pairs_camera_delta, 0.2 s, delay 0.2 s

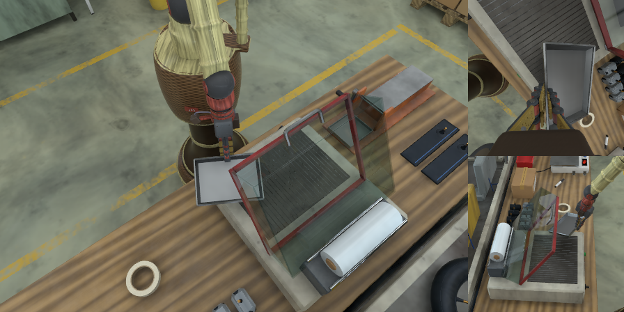R -23 -1 986, 6 69 72, 7 72 -69, 4. Camera 1084, -4 -51 -86

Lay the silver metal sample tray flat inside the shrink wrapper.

position x=+66 y=-30 z=+24 rotation rx=-3.0 ry=-7.2 rz=-13.5 grip=-4
